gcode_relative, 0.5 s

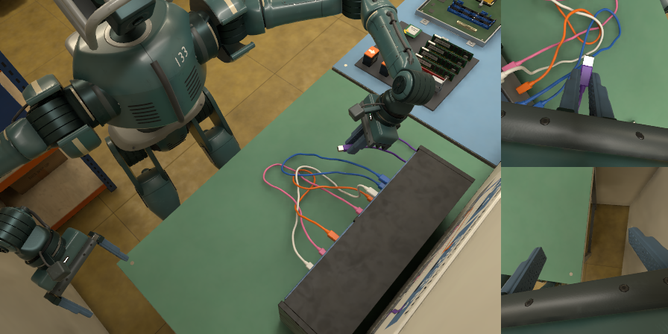R 372 -328 1032, 47 22 -85, 44 -90 0, 110. L 446 277 1005, -23 -36 -90, -83 55 -1, 13. Base. Camera 737 -155 1807, -43 23 -87, 60 79 -9

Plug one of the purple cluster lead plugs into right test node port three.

T2 G91 G1 X4.4 Y-51.4 Z1.5 A-0.3 B0.2 C20.8 S0.0
